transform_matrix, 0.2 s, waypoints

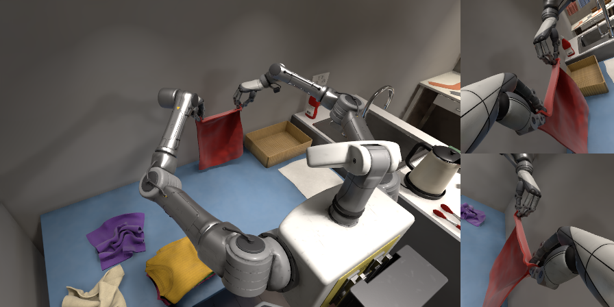R 812 -227 390, 13 22 -97, 48 84 26, 1, tips 18 48 132, 26 65 136, 7 65 136, -12 58 131. L 811 1 391, 13 -23 -97, -49 83 -26, 0, tips 18 -45 133, 27 -59 136, 7 -58 135, -12 -52 132. Base. Camera -120 446 1081, 63 -42 -66, -52 -85 5
right matrix: -0.865 0.484 0.131 0.812 0.501 0.836 0.225 -0.227 0.000 0.260 -0.966 0.390; gripper: 0.001; thumb: 0.018 0.048 0.132; index: 0.026 0.065 0.136; middle: 0.007 0.065 0.136; ring: -0.012 0.058 0.131
left matrix: -0.863 -0.488 0.131 0.811 -0.506 0.833 -0.226 0.001 0.001 -0.261 -0.965 0.391; gripper: 0.000; thumb: 0.018 -0.045 0.133; index: 0.027 -0.059 0.136; middle: 0.007 -0.058 0.135; ring: -0.012 -0.052 0.132
base: 0.000 0.000 0.000

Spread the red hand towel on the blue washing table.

right matrix: -0.879 0.461 0.119 0.740 0.476 0.854 0.212 -0.230 -0.004 0.243 -0.970 0.330; gripper: 0.000; thumb: 0.019 0.065 0.124; index: 0.023 0.048 0.130; middle: 0.006 0.055 0.132
left matrix: -0.864 -0.486 0.131 0.739 -0.503 0.836 -0.220 -0.002 -0.003 -0.256 -0.967 0.331; thumb: 0.020 -0.067 0.123; index: 0.022 -0.043 0.129; middle: 0.006 -0.050 0.131
base: 0.000 0.000 0.001
